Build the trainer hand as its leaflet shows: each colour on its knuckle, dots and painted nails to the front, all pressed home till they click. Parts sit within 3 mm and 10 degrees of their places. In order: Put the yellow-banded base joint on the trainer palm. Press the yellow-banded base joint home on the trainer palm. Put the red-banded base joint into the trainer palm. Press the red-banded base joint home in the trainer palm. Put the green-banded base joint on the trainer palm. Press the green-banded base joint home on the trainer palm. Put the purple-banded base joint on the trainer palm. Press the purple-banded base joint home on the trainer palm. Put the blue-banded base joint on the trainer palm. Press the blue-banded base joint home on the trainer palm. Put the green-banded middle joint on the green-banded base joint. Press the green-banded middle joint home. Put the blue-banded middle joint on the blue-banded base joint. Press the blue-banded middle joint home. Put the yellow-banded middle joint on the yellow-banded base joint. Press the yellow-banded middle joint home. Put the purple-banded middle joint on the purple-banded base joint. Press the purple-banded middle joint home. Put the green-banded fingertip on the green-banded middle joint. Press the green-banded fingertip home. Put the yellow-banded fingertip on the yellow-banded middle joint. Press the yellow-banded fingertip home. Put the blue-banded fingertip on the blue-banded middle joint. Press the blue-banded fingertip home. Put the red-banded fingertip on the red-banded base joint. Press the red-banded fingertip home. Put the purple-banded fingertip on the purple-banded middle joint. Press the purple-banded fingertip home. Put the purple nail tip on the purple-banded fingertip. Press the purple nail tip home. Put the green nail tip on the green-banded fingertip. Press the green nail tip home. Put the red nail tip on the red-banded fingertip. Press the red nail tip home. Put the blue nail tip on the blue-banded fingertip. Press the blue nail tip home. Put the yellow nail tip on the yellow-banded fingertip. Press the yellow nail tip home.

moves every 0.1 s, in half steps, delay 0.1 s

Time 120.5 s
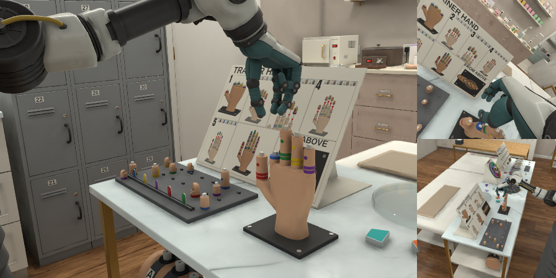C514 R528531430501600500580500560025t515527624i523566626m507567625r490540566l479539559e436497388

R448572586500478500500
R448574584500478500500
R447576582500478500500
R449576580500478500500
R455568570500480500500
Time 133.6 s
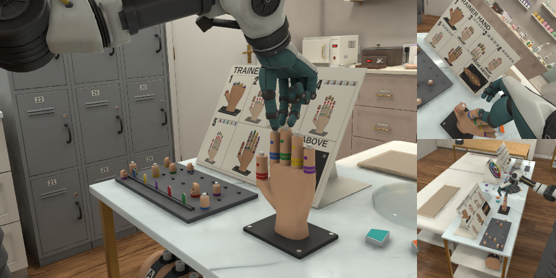C514 R533533419500600499563501578023t516528624i524567626m506567625r490540566l479539559e441490386

R496512503t500498501
R496504503
R496492503
R493482506502498500500
R479476517502494500500t499499500
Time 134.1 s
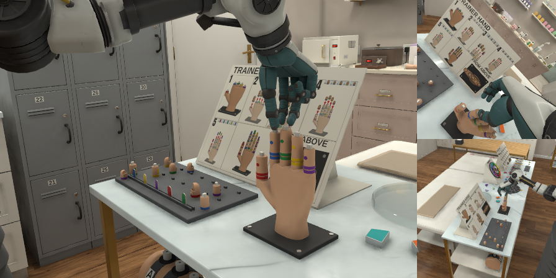C514 R533532419500600499563501578025t515527625i524567626m506567625r490540566l479539559e441490386

R460476533502488500500t500500499
R437482553502476502500t500501499
R422490567503468505500
R415500576503464505500
R416508578503462505500
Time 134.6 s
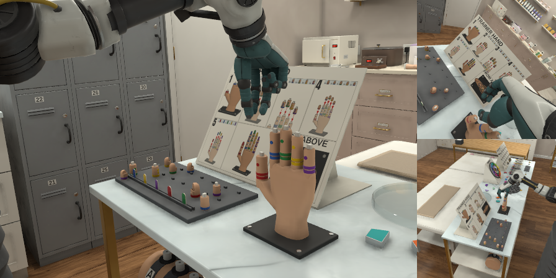C514 R520529430498600501549500587024t515527624i524567626m506567625r490540566l479539559e438493383

R414516579504460507500
R414520579502460508500
R415526576502462508500
R415528576501462506500
R419532575501462506500
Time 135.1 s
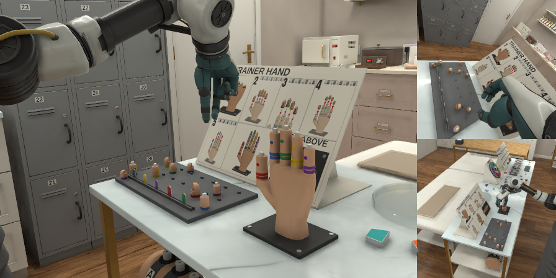C514 R500535449492600501518500598024t515527624i524567626m506567625r490540566l479539559e432502390

R419534575501462506500
R419536575500462508500
R419536574499462506500
R419536574499462506500
R417540574499462506500
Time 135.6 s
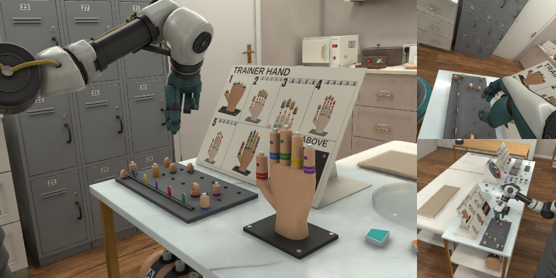C514 R480544467488599498485500599024t515527624i524567626m506567625r490540566l479539559e424509407

R419538574497462507500
R419538574497462507500
R419542575497462507500
R422546571497462505500
R436548558499468504500
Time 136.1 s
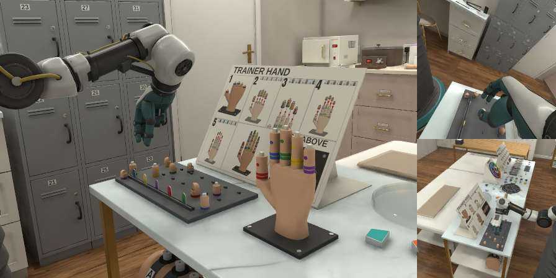C514 R461555485483598491454500589024t515527624i524567626m506567625r490540566l479539559e415511428

R451548542498474502500
R471540526498484502500
R484530513500492500500
R493518506
R496508501
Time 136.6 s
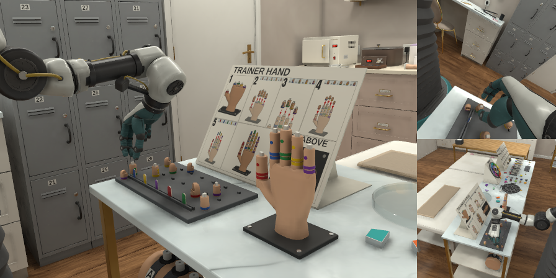C514 R452565492483598487440500580024t515527624i524567626m506567625r490540566l479539559e412508440

R496500501500500500500
hold
R498498500
hold
hold
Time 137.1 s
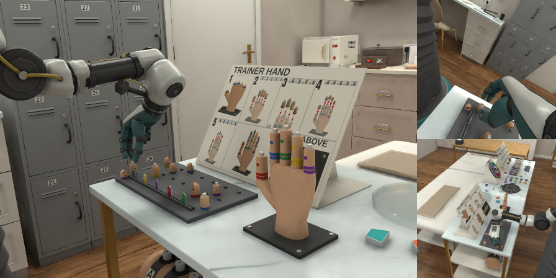C514 R452566493483598487440500580024t515527624i524567626m506567625r490540566l479539559e411508440

R498496500
hold
R500496500
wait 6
R496506501
R496516501500502500500
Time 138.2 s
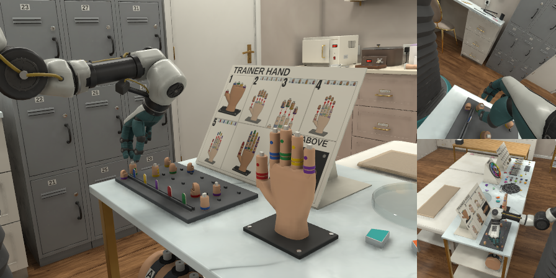C514 R452566492483598487440500580024t515527624i524567626m506567625r490540566l479539559e412508440

R496524501
R496526499500504498500
R498524498
R496520499
R498514500
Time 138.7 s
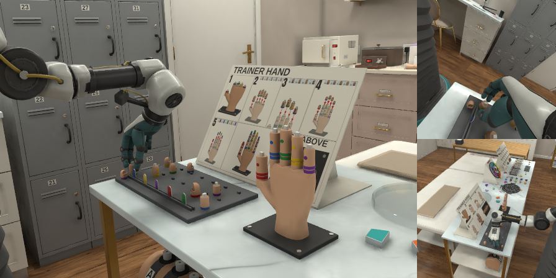C514 R452573492483598488442500582024t515527624i524567626m506567625r490540566l479539559e412508440

R498508500
hold
R498498500
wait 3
R498498500t500504500i500494500m500495500
hold
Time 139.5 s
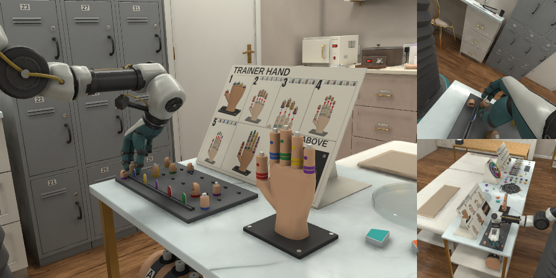C514 R452574492483598488442501582024t515527624i524566626m506566625r490540566l479539559e413507440

Rt500504500i499494500m500495500
Rt500503500i499494500m500495500
Rt500503500i500494500m500495500
Rt500499500i500499500m500497500
Rt500505499i499497499m500498499
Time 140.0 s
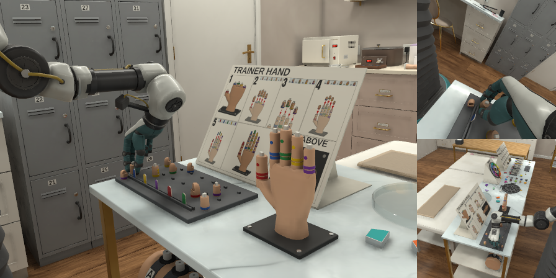C514 R452574492483598488442500582013t515531625i524558626m506559626r490540566l479539559e413507440

Rt501511497i499496498m500497498r500500497l500500498
Rt501516495i499493497m500495497l501500497
Rr500500497
R496496501i498492498m499492497r500500497l501501498
R496490501l501500498
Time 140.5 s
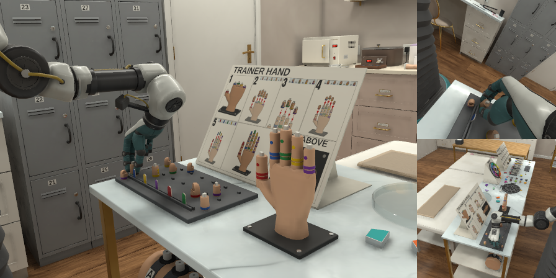C514 R452575492483598488442501582011t515533624i524558625m507560625r490540562l479539556e413507440

R496480501i498492497r500500497l500500498
R498470500l500500498
R498462500m500493497r500501497l500500498
R498458500
R498458500t502514496r500501498l500501498
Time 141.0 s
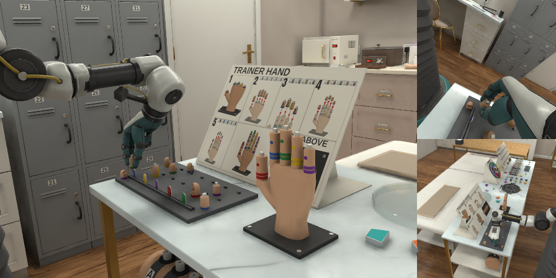C514 R452569492484598488442501582010t515533624i523557625m506559625r490540558l479540553e411508440

R498470500
hold
Rr500501499l500501499
hold
hold
R508484488500504500500r499502499
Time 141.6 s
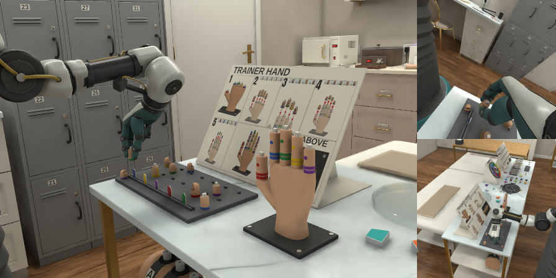C514 R452565492483598488442501582010t515532624i524557625m506559625r490542556l478541551e411509439

R522472475500512500500
R539466460502522500500
R549466447502530500500
R559464437500536500500
R562462434500540500500
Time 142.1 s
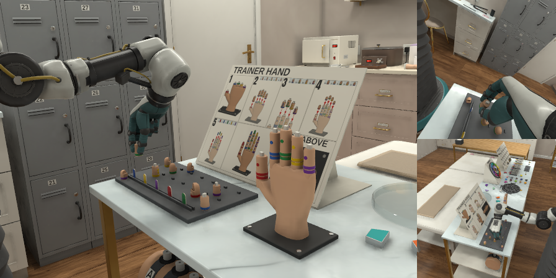C514 R459559486482598491453500588010t515532624i524558625m506559625r489543556l478542551e413511432

R564462434500540500500
R564464432502540498500
R566462432502542498500
R564464432502542498500
R564462432500542500500
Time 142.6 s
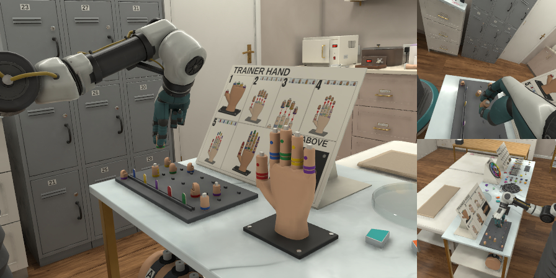C514 R475551469481598498485500599010t515532624i524558625m506559625r489543556l478542551e421511412

R563464430500540500500
R565462430500542500500
R566462432500540498500
R566462432500542498500
R564464432500542498500
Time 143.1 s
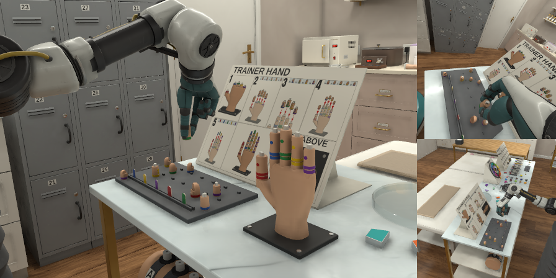C514 R492542453481598504520499598010t515533624i524558625m506559625r489543556l478542551e427506392

R562464432500540498500
R564462434500540498500
R564462434500540498500
R564462434500542498500
R564462432500542498500
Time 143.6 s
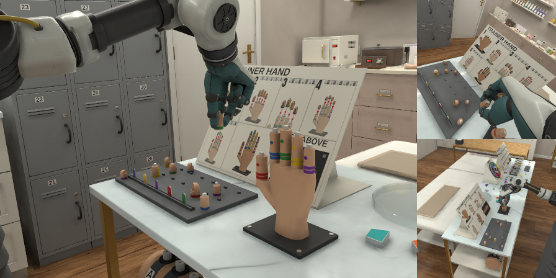C514 R508534436485598510552499585010t515532624i524558625m506559625r489543556l478542551e432498379

R564464432500542498500
R564464432499542496500
R562464434499540496500
R556468442498534498500
R547476452498530500500
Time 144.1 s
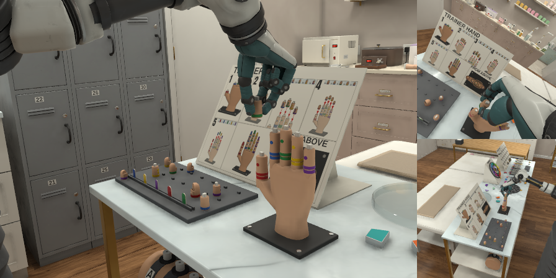C514 R524526419491599514579498562010t515532624i524558625m506559625r489543556l478542551e435490372

R532488465498520500500
R522494475500510498500
R511496485500504498500
R505498493
hold
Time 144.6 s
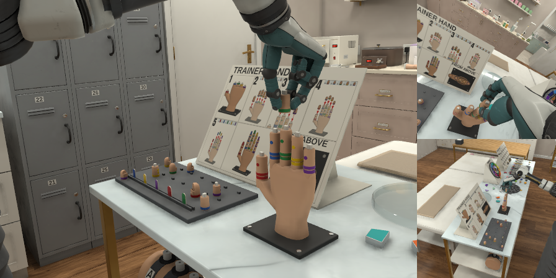C514 R533523411493599515587499549010t515532624i524558625m506559625r489543556l478542551e438487373

hold
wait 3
R495498503
Rt500514495i499493498m500493496
hold
hold
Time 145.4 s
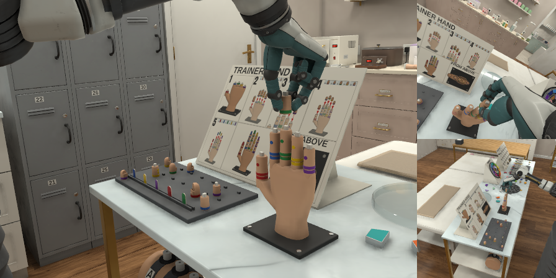C514 R533524411493599515587499549010t515532624i524558625m506559625r489543556l478542551e438487373

hold
hold
hold
R498500498
R497506496502502502500
R497510496503504504500t502514496m499492497
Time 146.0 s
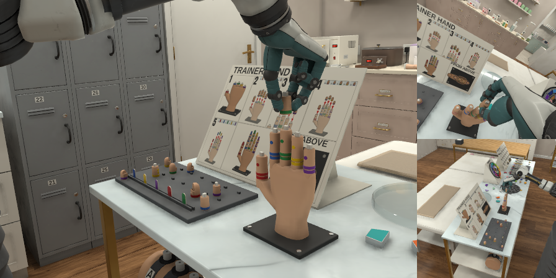C514 R533524411493599515587499549010t515533624i524557626m507559625r489543556l478542551e438487373

R498510498503504504500
R498508500
R498510500
R498508500
R496506501
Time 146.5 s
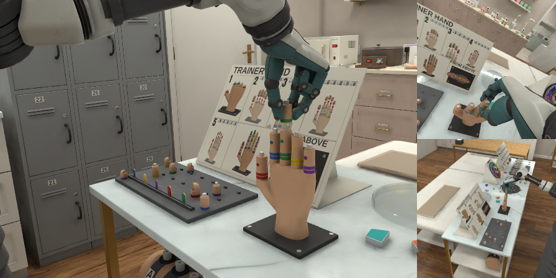C514 R533528410491598517588500547010t515533624i524557626m506559625r489543556l478542551e438488374

R496502501
R496504501
R498504500
R498504500
hold
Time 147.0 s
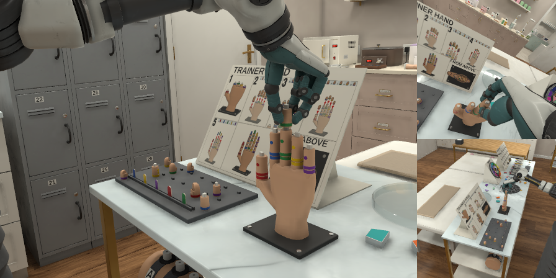C514 R533529410492598517588499547010t515533624i524557626m506559625r489543556l478542551e438488374

hold
R496498501500498498500
R496496501499496496500
R496496501499486496500
R498496500500476498500
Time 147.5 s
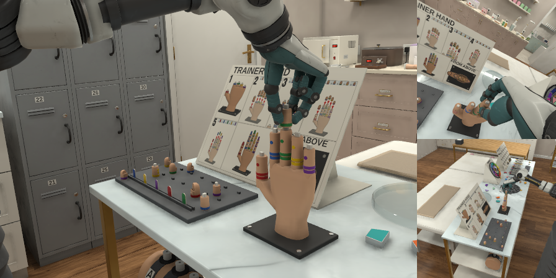C514 R533529410493598517587498549010t515533624i524557626m506559625r489543556l478542551e437488374

R498496500498470500500
R498496502498474500500
R498496502500492500500
R496496501500514500500
R496496501500528500500
